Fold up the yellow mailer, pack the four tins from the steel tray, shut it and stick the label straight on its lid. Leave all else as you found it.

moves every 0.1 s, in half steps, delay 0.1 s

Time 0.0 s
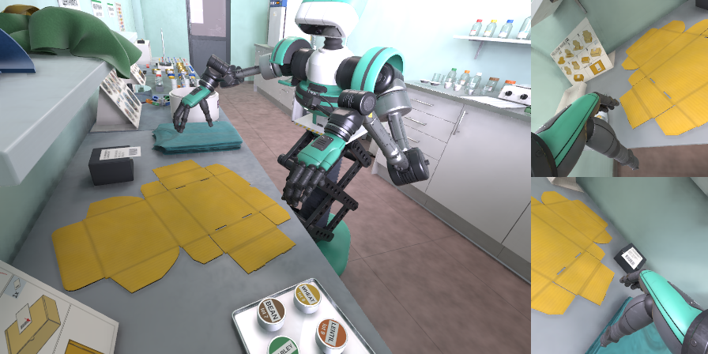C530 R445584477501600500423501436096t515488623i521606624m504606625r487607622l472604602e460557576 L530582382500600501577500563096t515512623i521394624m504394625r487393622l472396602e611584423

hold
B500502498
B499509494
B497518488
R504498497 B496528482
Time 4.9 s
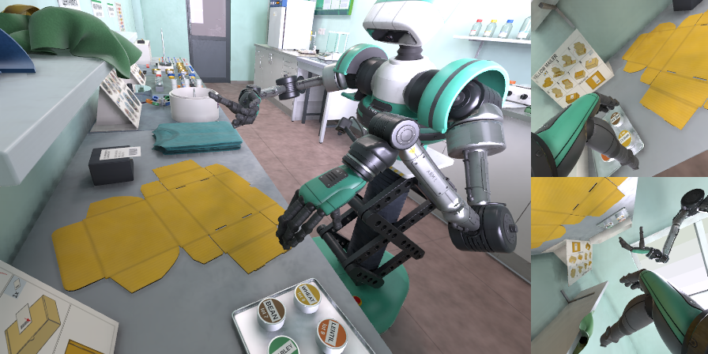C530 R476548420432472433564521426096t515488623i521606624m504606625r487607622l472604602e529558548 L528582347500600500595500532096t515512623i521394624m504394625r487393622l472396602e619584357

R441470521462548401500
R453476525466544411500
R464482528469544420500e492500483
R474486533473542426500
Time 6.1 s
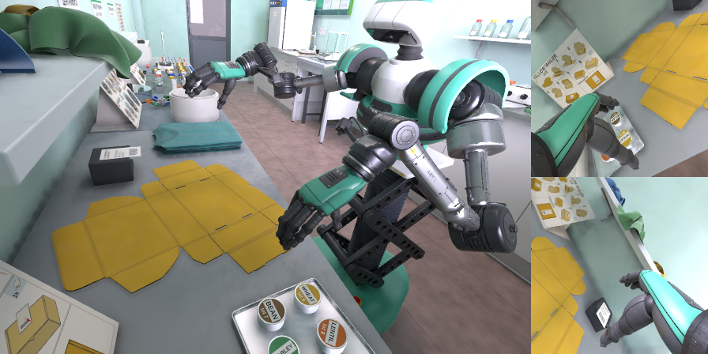C530 R463552445447584491442456431096t515488623i521606624m504606625r487607622l472604602e524555541 L528582347500600501595500532096t515512623i521394624m504394625r487393622l472396602e619584357

R521528545494528451500
R523526539495524455500e500492504
R522520533499520462500e497490506
R519514528500518470500
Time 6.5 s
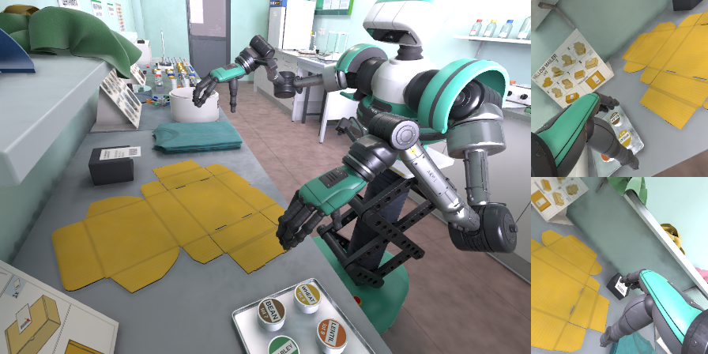C530 R468558454477597495419477446096t515488623i521606624m504606625r487607622l472604602e524555542 L528582347500600501595500532096t515512623i521394624m504394625r487393622l472396602e619584357

R515510522499514476500
R512506516500508482500
R509504509501504490500
hold
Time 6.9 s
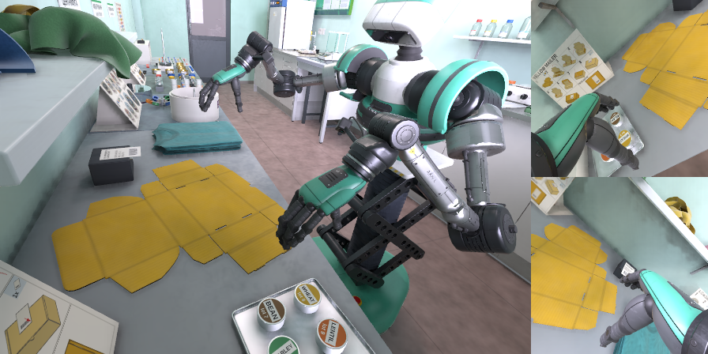C530 R472560458492600496412491453096t515488623i521606624m504606625r487607622l472604602e524554542 L528582347500600501595500532096t515512623i521394624m504394625r487393622l472396602e619584357

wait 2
Rt505503501i500503499
Rt534524502i501513494m500508499r500503499
Rt556554489i503522488m500520496r499512496l498504497
Rt550579468i505531477m500538484r497524488l494507495
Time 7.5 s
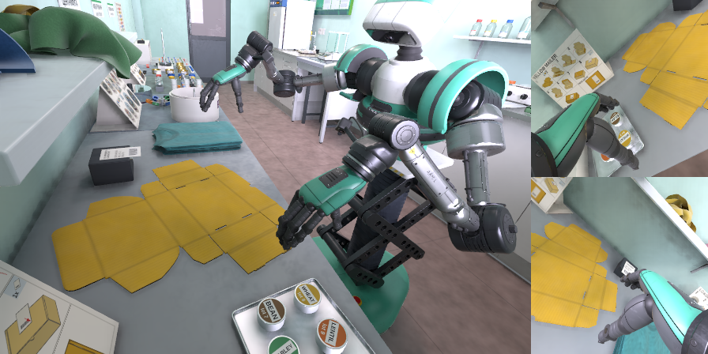C530 R472560458492600496412491454096t527495625i521610622m504609625r487608621l472604602e524554542 L528582347500600501595500532096t515512623i521394624m504394625r487393622l472396602e619584357

Rt512585454i504524480m500535480r496527484l491513489
Rt484562463i502512488m501517488l491515486
Rt479533479i501505494m501509491r498510491l494510490
Rt488512493i501504496r499507493l497506493
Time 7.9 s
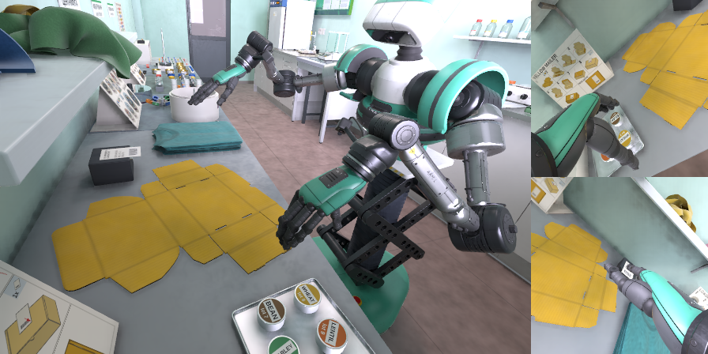C530 R472560458492600496412491454037t570591582i526639603m504649607r484637606l464615594e524554542 L528582347500600501595500532096t515512623i521394624m504394625r487393622l472396602e619584357

Rt494504498r499506494
Rt497501501 Lt505497501i500497499m500499500
Rt498501500i500503496l499505494 Lt534476501i501487494m500492499r500497499
Lt556446489i503478488m500478494r499488496l498496497
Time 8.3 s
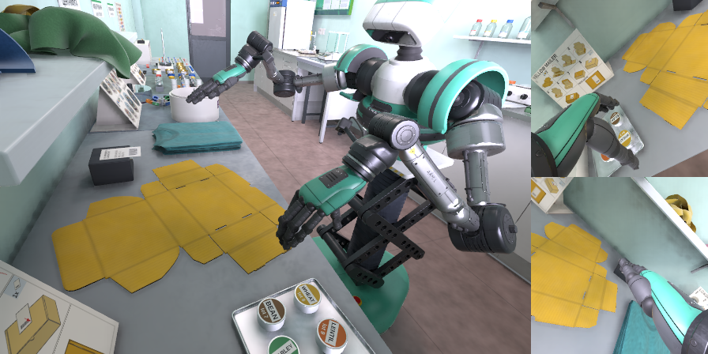C530 R472560458492600496412491454029t556604575i527642600m505653602r482645598l461618591e524554542 L528582347500600501595500532096t516511623i521394624m504394625r487393622l472396602e619584357

Rt501500499r500500499 Lt551421468i505469477m500466486r497476488l494493495
Ri501503496 Lt512415454i504476480m500466481r496473484l491487489
Rt501500500 Lt483438463i502487488m500481487l491485486
Rt499500500 Lm501491492r498490491l494489490
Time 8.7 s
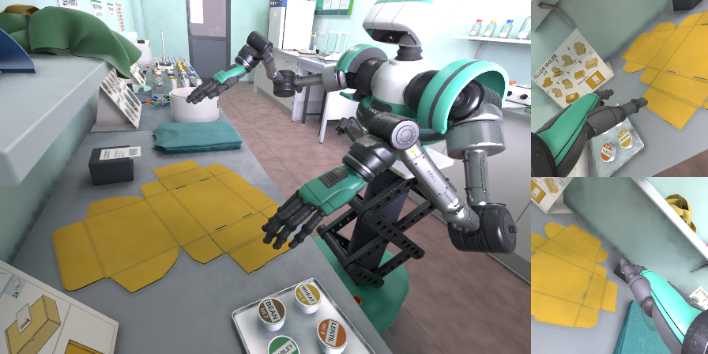C530 R472560458492600496412491454029t556604574i526642600m505653602r482645597l461621588e524554542 L528582347500600501595500532054t579429594i525364605m504357612r485369610l467390599e619584357

Ri500503496 Lt489489493i501497496m501495495r499493493l497494493
Rt497501500i500502497r500500501 Lt494496498i501497496r499494494
Rt500500501 Lt503504501
Rt499500500i500503496 Lt503503499
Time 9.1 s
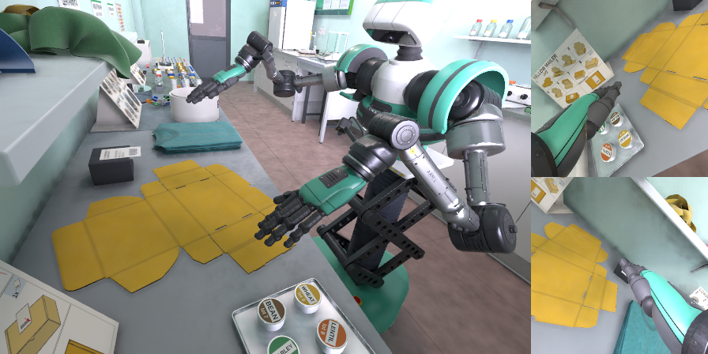C530 R472560458492600496412491454029t556604574i527642599m505653602r482645597l461621588e524554542 L528582347500600501595500532029t558397575i526359601m505347602r483356599l461380588e619584357

Rt502499500 Lt517508497
Rt500500499r500500499 Lt529516494
Rt500501500i500502498 Lt528517494
Rr500500499l500499500 Lt525520493
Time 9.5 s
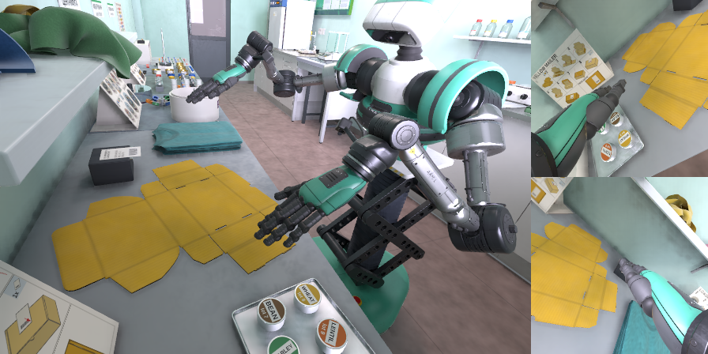C530 R472560458492600496412491454029t556604574i526643598m505653602r482645598l461621587e524554542 L528582347500600501595500532038t575406572i527359600m505347602r482355598l461379588e619584357

Ri500502497 Lt522523492
Lt520525491
Ri500500499l499504495 Lt517527489
Ri500499501 Lt513527488
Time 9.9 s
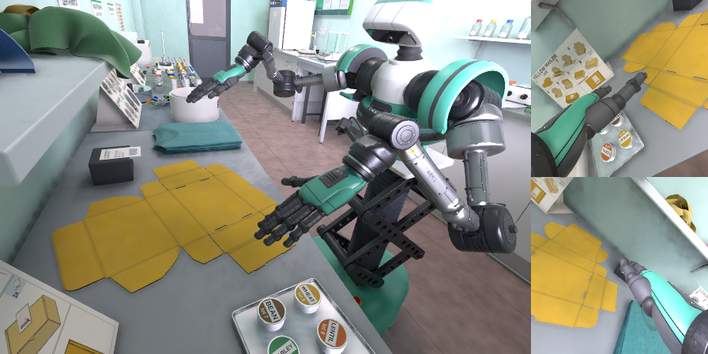C530 R472560458492600496412491454030t555604574i527645596m505653602r482645597l461618591e524554542 L528582347500600501595500532066t606434563i527359600m505347602r482355598l461379587e619584357

Lt510527487
Lt507527487
Lt504528487
R502492500e503504492 L500492500t501528486e504490498
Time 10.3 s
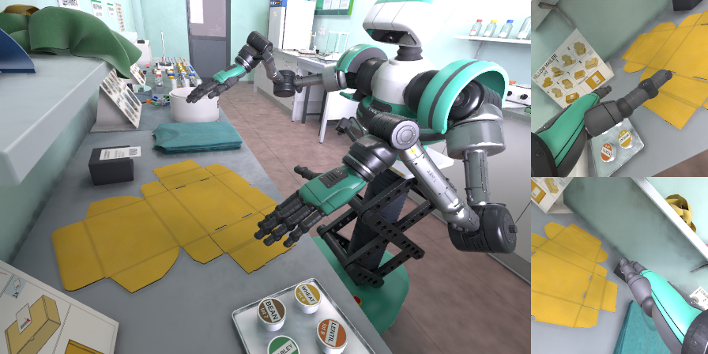C530 R472560458492600496412491454029t555604574i526644597m505653602r482645597l461621588e524554542 L528582347500600501595500532096t621468547i527359600m505347602r482355598l461379587e619584357

R502476500e506508481 L502476500t499522489e511470493
R502462500e514502471 L502462500500500502500t499513493e515448490
R502464500e516500470 L502462500e517444490
R500478500e516506472 L500478500500500500500e515456492
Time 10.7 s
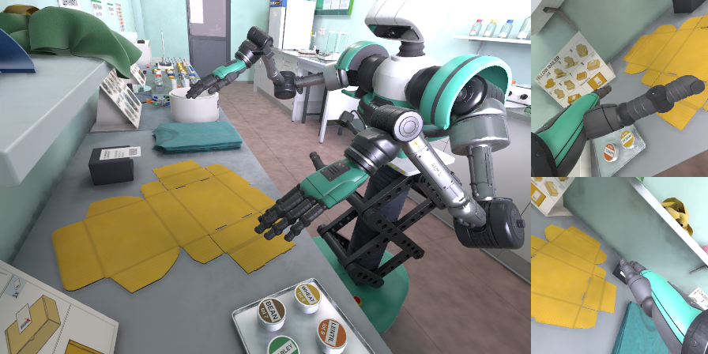C530 R472556458492600496412491454029t555604574i526644597m505653602r482645597l461621588e525554539 L528578347500600500595500532096t622498533i527359600m505347602r482355598l461379587e620579355

R498498500e509518477 Le509478493
Re504516486 L498504500
hold
R500498500500500500500 L500498500500500500500
